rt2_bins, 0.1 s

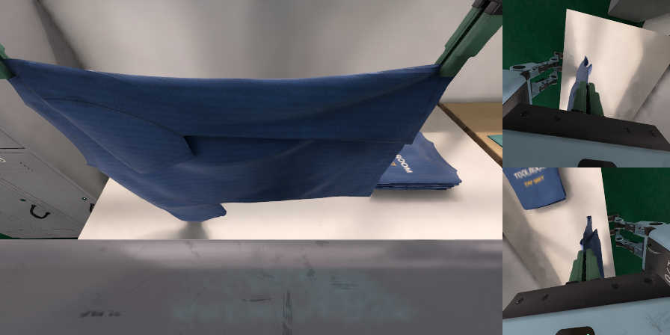R 377 -280 1305, 1 1 -100, -100 1 -1, 4. L 375 355 1302, 1 -1 -100, 100 -1 1, 4. Base. Head 0 52. Camera 91 0 1432, 62 0 -79, 0 -100 0

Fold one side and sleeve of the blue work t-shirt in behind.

0 136 128 122 128 128 128 250 135 128 122 128 126 128 255 128 128 128 128 128
